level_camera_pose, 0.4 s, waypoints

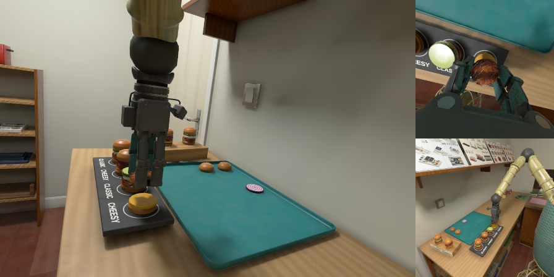R -104 175 425, 0 100 0, 48 0 -88, 52. Base. Camera 285, 3 21 98, 99 -14 0
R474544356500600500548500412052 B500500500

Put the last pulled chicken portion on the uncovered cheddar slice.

R474545356500600500548500412049
